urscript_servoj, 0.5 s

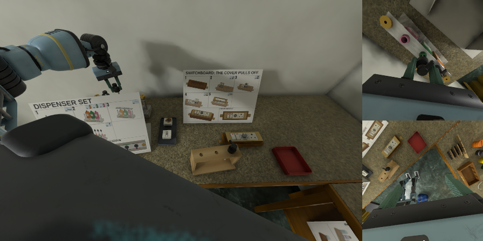R joints -2 139 35 86 135 -97 23, 438 -358 499, 0 0 -100, 0 -100 0, 110. L joints 122 69 -112 71 -82 84 58, 489 576 198, 0 -1 -100, -84 54 -1, 31. Torso joints 471. Base. Head 25 50. Camera 140 33 586, 58 27 -77, 42 -91 0
servoj([-0.0364, 2.4223, 0.6164, 1.5094, 2.3538, -1.6914, 0.4093]) # right
rq_move(0) # right
servoj([2.1311, 1.2058, -1.9481, 1.2446, -1.4318, 1.4578, 1.0147]) # left
rq_move(184) # left
set_torso([0.471])
set_base([0.000, 0.000, 0.0000])
set_head([0.4372, 0.8744])

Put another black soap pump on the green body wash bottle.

servoj([2.1063, 1.2055, -1.9505, 1.2426, -1.4311, 1.4301, 1.0213]) # left
rq_move(254) # left
